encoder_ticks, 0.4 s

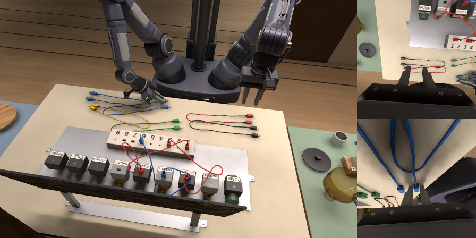R joints 18 22 -1 132 19 47 38, 260 -154 19, -24 62 -75, -93 -36 1, 18. L joints -28 15 -17 86 -15 83 14, 443 198 249, 1 0 -100, 0 -100 0, 31. Torso joints 475. Base. Camera 1043 18 797, -65 -7 -75, -14 99 3
2248,2304,2035,3545,2263,2587,2477,18,1725,2222,1853,3027,1874,2994,2204,31,475,0,0,2048

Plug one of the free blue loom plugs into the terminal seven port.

2231,2288,2034,3543,2244,2600,2494,0,1725,2221,1853,3028,1874,2993,2204,31,475,0,0,2048
